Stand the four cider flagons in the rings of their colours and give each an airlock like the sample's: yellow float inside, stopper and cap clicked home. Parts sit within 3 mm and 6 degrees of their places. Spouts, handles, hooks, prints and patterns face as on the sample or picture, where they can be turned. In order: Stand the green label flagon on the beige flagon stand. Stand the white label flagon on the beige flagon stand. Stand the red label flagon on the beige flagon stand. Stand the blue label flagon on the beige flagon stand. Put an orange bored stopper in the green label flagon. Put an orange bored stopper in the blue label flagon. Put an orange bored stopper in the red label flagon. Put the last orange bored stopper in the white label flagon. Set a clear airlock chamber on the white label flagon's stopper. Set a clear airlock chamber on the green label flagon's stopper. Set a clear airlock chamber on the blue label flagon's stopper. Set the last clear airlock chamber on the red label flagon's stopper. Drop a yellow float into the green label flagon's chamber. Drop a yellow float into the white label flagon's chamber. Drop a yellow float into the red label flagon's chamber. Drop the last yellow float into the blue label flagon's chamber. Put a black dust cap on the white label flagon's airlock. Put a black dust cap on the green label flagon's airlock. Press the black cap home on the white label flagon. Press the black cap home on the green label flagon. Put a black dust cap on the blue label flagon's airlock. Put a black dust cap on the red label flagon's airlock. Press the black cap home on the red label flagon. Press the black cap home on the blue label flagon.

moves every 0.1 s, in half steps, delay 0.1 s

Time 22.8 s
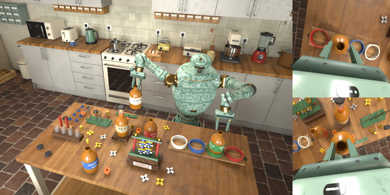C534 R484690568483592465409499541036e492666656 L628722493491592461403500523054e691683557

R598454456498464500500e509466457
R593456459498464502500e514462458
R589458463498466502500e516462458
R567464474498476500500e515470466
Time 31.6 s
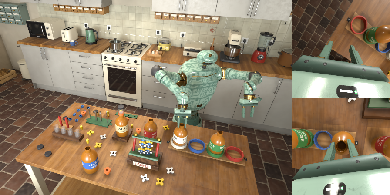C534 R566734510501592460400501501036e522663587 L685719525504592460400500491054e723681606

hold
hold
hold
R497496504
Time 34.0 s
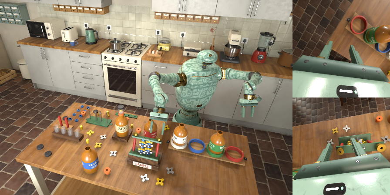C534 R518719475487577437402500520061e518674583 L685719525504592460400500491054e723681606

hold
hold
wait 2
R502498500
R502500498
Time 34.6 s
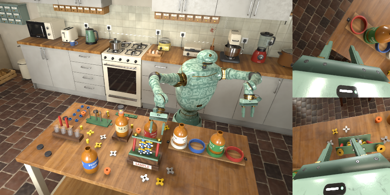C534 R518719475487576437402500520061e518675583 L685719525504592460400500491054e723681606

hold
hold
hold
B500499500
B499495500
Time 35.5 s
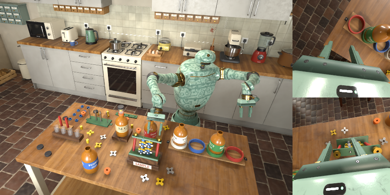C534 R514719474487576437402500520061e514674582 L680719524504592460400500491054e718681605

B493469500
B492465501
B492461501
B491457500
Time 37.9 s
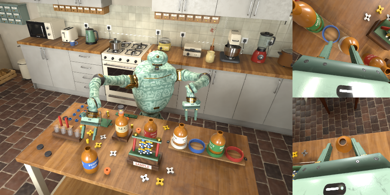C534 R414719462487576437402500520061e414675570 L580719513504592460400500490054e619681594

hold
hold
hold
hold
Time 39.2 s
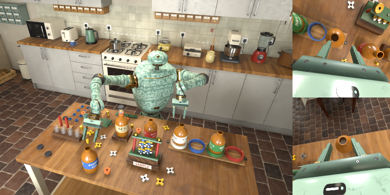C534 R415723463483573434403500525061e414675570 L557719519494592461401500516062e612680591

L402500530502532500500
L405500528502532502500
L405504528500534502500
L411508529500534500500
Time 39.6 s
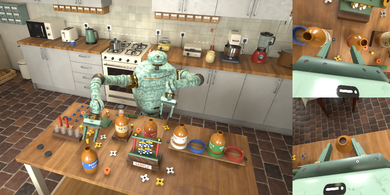C534 R415723463483573434403500525061e413675570 L535719525485592464408500540062e602680587

L423510525500532500500
L438512519500528502500
L464514513500522502500
L483512507500516502500
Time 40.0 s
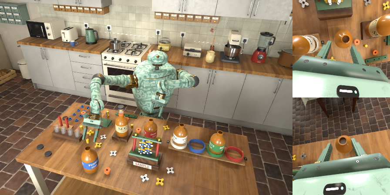C534 R415723463483573434403500525061e413675570 L519721530478592468419501559062e592682584

L493508505
hold
hold
L502498500
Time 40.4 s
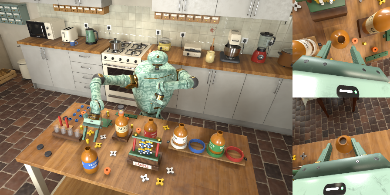C534 R415723463483573434403500525061e413675570 L515724531474592471425500566062e592684584

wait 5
L500500500
hold
hold
hold
R496508489 L491506493
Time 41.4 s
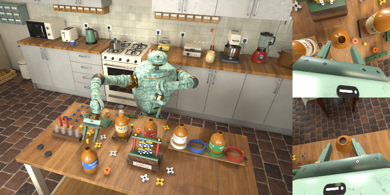C534 R415723463483573434403500525061e413675571 L516724531474592471425500566062e592684584

R491520478 L482516483
R488532472 L477526478500500498500
R490536472 L479532479
R493536483 L488534488
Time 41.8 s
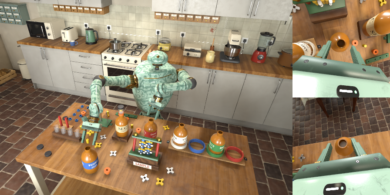C534 R414727458483573434403500525061e416677567 L512727528474592471425500566062e587686583

R497534493 L496532497
R500528500 L500528502
R502522502 L500522502
R502514502 L500512502
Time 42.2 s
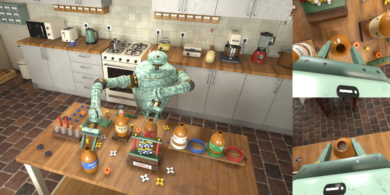C534 R413735456483573434403500525061e418680563 L511735526475592471425500566062e585690582

R500504502 L500504502
hold
hold
hold
R500498502500502500460 L500500502500500500460
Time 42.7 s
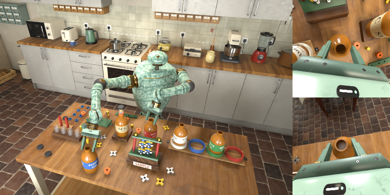C534 R413737456483573434403500525061e418681563 L511737526475592471425500566062e585691582

R500498502500502500460 L500498502500500500460
R502498500500500500460 L502498502500500500460
L500498502500500500490
R500498502 L500498502500500500490
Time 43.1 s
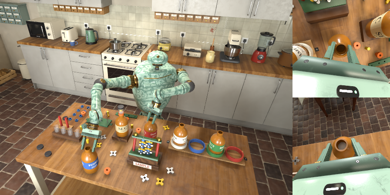C534 R413737456483573434403500526061e418681563 L511737526475592471425500566037e585691582

L500498502500500500490
R500498502500500500463
hold
R502496502 L500496502
R502480502 L500480502
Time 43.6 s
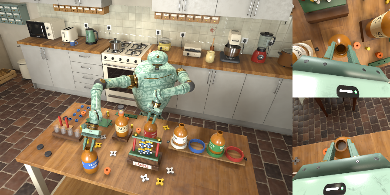C534 R413737456483573434403500526038e418681563 L511737526475592471425500566037e585691582

R502460502 L500462502
R503426505498498500500 L503434505498500502500
R512400514 L514412514496498501500
R528390530494494501500 L535424523498492502500
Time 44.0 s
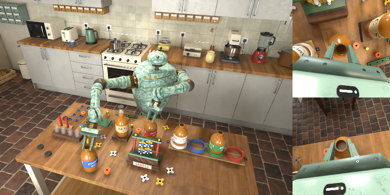C534 R412732456483575436403500525038e418679564 L510731525475593472425500566037e585688582

R542400545494488501500 L554452532498486502500
R553408552494484501500 L569474541498482500500e573490513
R558412557494482501500 L576482546500480500500e577498516
R561412564494482499500 L585486553500476502500e587492525
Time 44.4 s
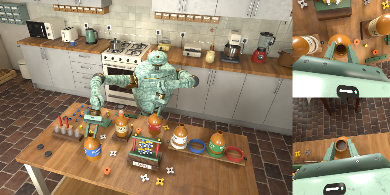C534 R420714464488575435401500517038e414672572 L521721531478592468419501559037e595682585

R563412564494482499500 L594486559500474502500e590488534
R563412564494482499500 L598486559500474500500e587490539
R563410564494482501500 L599484557500474500500e582486547
R561412566494482501500 L596488559500472500500e579492550
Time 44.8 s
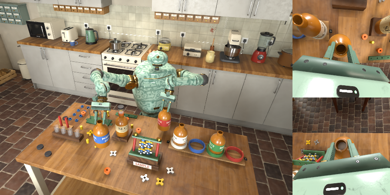C534 R433698477498575434400500503038e409668581 L540720542484592465409501542037e614680592

R561410566494480499500 L596486561500472500500e576492556
R563412566494480499500 L596488559500474500500e575490564
R561414564494482499500 L595488557500474500500e571498565
R561412566494482499500e504486517 L591486556500474500500e565504566
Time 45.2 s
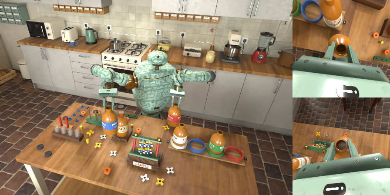C534 R447682490508575434401500489038e409662588 L561720554492592463403501523037e632679604

R561414568494482501500e512472528 L583486553500476500500e557504567
R559414564492482499500e519458535 L563486540498482502500e542502555
R561412566494482499500e522460532 L542488529498488502500e528502541
R557418565494484499500e522466526 L520490515500494500500e513500520
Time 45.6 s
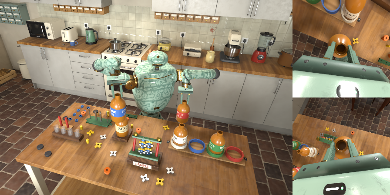C534 R460666503517575436403500475038e412655593 L579719564499592462400501506037e644680618

R550424556494486499500e519472523 L505490507e503496507
R540440544494488499500e513484510 Le500496502
R527454532494490499500e506496501
R513472518
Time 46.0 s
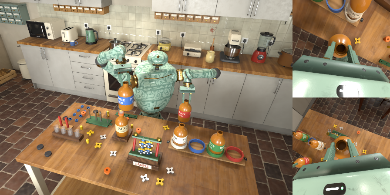C534 R471652515524575438407500464038e417649597 L582719565499593462400501503037e645681620

R503482509
hold
R499488510
hold
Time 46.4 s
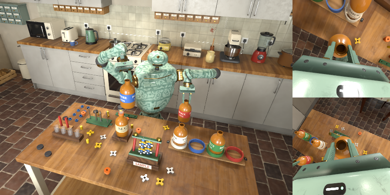C534 R473650516526574438408500462038e418648596 L581719565499593462400501503037e645681620

hold
hold
L501488508
hold
hold
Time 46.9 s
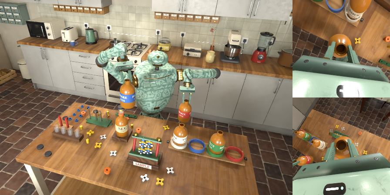C534 R473650516526574438408500462038e418648596 L582719565499593462400501503037e645681620

L499490506
hold
B500501499
B501505498
B502510496
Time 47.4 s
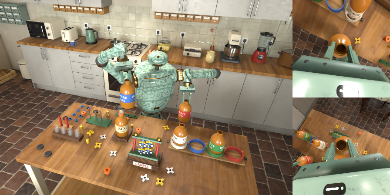C534 R473650516526574438408500462038e418648597 L582719566499593462400501503037e645681620

B503516494
B505521491
B506526489
B507531487
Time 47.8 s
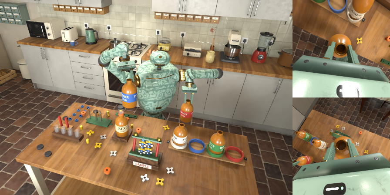C534 R477650518525574437407500463038e423648599 L586719565499593462400501505037e651681619

B508536485
B509540483
B510544481
B511549480
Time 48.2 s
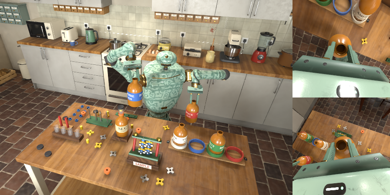C534 R486650522522574436405500468038e436648605 L598719564497593462400501510037e665681614

B512553478
B513556476
B514560475
B514563474
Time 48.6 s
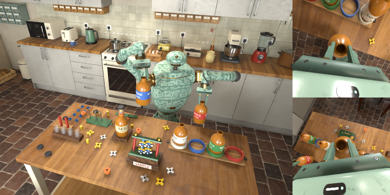C534 R498650526518574435404500473038e456648613 L612719561495593463401501516037e685681606

B514564473
B515565473
B516567472
B516568471
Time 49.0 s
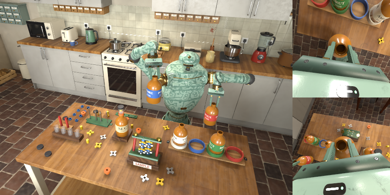C534 R518650531512574433402500482038e481648621 L635719556491593463403501525037e709681595

B517571470
B517570471
B516570471
B516570471
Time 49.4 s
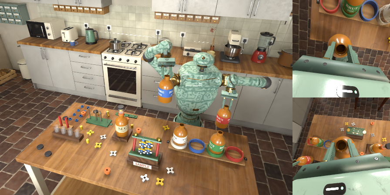C534 R536650533506574433400500490038e509648627 L654719549488593464405501532037e734681580

B516569471
B516569471
B516567472
B515564473
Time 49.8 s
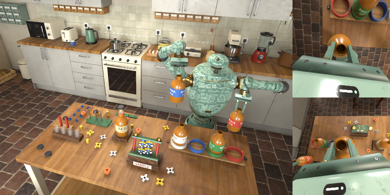C534 R556650535500574432400500499038e538648630 L675719539485593465409501541037e757681564

B515563473
B514560474
B513557476
B512554478
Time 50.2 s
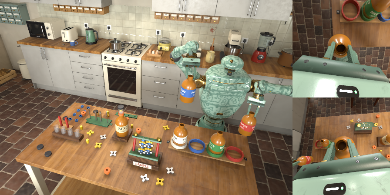C534 R576650534494574433400500509038e564648631 L695719528482593467413501549037e776681547

B511549480
B511546480
B510542482
B508538484
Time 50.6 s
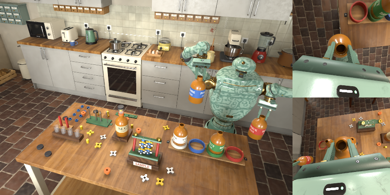C534 R589650533490574433401500515038e584648630 L707719520480593468416501554037e791681532

B507533487
B506528489
B505523490
B504517492
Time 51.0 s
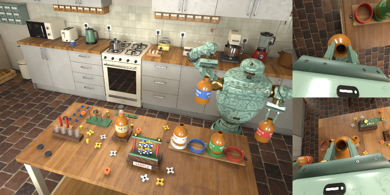C534 R600650531487574434402500520038e598648629 L718719512479593469419501558037e801681522

B502512495
B501507497
hold
hold
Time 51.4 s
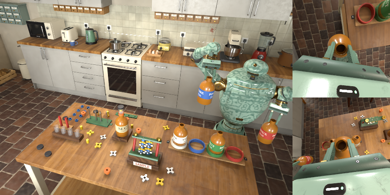C534 R604650531485574434402500521038e604648628 L721719509478593469420501560037e804681518

hold
hold
hold
R505510509500500500500 L495472505
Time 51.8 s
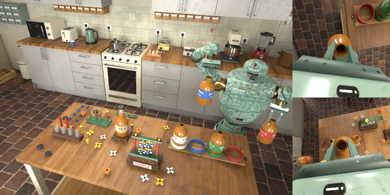C534 R603650531485574434402500521038e604648628 L720719509478593469420501560037e804681518

R505534509 L481454503
R503562509498502500500 L453446501
R505582509 L430448497
R505594509 L412458495
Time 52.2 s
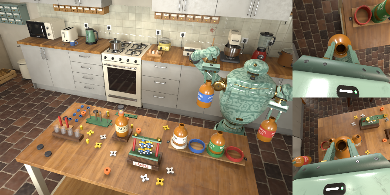C534 R604659531484573433403500522038e599653631 L715713509479593470420501560037e798676517

R507598507504502501500 L404470496
R509602509502502500500 L400482495
R509600509 L398488495
R509600509502502498500 L397498497498500502500
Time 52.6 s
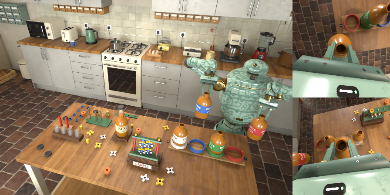C534 R604683530483572433403499524038e591665633 L694708507478593470420501560037e777671515

R509600509 L401506497
R509594509502502498500 L415522497498502502500
R509584509 L429532499
R509564509 L455534501
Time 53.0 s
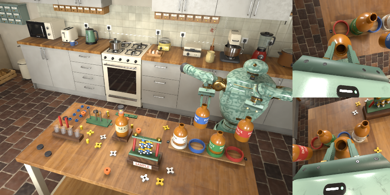C534 R605707531482572433403500526038e585677633 L672712505477592469420500560037e756673516

R507538509e491528495 L482526501
R507512509 L499510504
R505496507
hold
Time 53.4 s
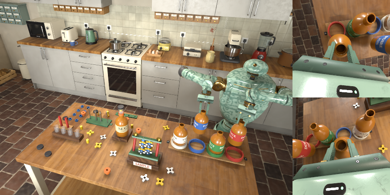C534 R605719531482574435403500526038e583684632 L664720504477592469420500560037e749678516

hold
R503488505498500502500 L503488505
hold
hold
hold
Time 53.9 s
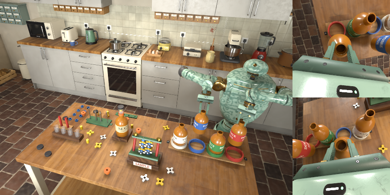C534 R605719531482574435403500526038e583684632 L664720504477592469420500560037e749678516

hold
R505488507
R505488509 L505486505
hold
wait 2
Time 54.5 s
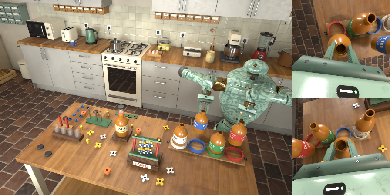C534 R605719531482574435403500526038e583685632 L665720504477592469420500560037e749678516

R501490494 L501490494
R495490479 L497490481
R489490464 L491492464
R487492454 L487492455
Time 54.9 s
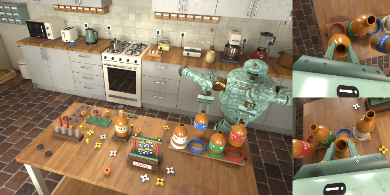C534 R605719530482573434404500526038e583682630 L664720502477592469420500560037e749678516

R482492443 L485492449
R479492436 L484492447
R480490434500500500500 L487498454498498500500
R483492441 L493506467
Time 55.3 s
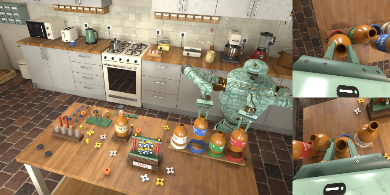C534 R601720517482573434403500526038e586672620 L660721491477593470420500560037e744681517

R485496451 L498512484
R489502464 L502514498
R496508483 L503510507
R502514500 L505506509
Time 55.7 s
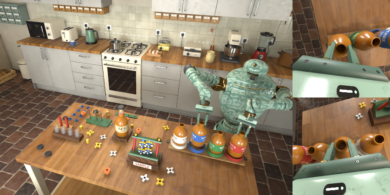C534 R596723502483573434403501526038e589668608 L658726483478592469420501560037e741684518

R503514507 L505498509
R503508507
R505498507
L505486507500500502500
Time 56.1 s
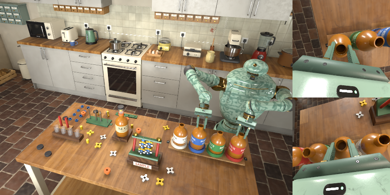C534 R596728501483573434403500526038e589669606 L658729484478592469420501560037e741686517

hold
hold
hold
hold
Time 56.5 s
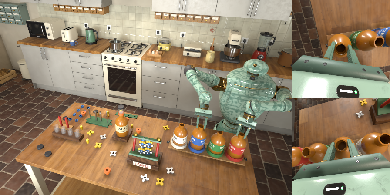C534 R596728501483574435403500526038e588669606 L658729484477592469420500560037e741686517

L503486507
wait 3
R503492505 L505490507
R505496505 L507494507
R505504505 L505502505
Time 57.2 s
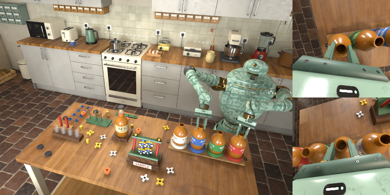C534 R596729501483573434403500526038e588669606 L658729484477592469420500560037e741686517

R505508507 L505510505
R503510509 L505512507
R505508509 L505506507
R505500507 L505496507
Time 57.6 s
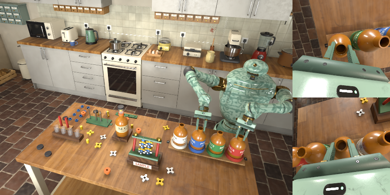C534 R596733501482573434403500526038e588671605 L658733484477592469420500560037e742688516

hold
L503498505
hold
R504502503500500500516 L503506505500500500517
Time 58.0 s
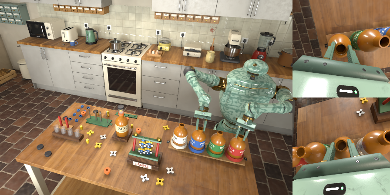C534 R596734501482573434404500526038e588671605 L658733484477592469420500560037e742688516

hold
hold
hold
R499498504 L500496502
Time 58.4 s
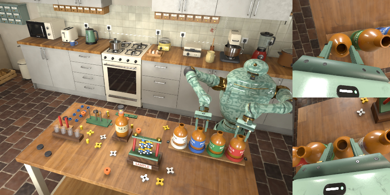C534 R596734501482573434404500526054e588671604 L659734484477592469420500560054e742689516

R500482502 L500480500
R500466502e501496508 L500464500
R502454502 L502450502
R502444502 L504442503
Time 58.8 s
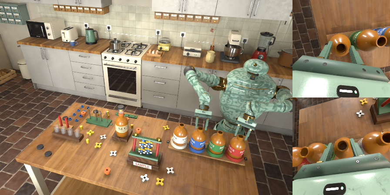C534 R596731501482573434404500526054e588670605 L658731484477592469420500560054e742687516

R500428500 L516450502
R500414500 L532462505
R502406500 L546476505
R500404502 L560490507
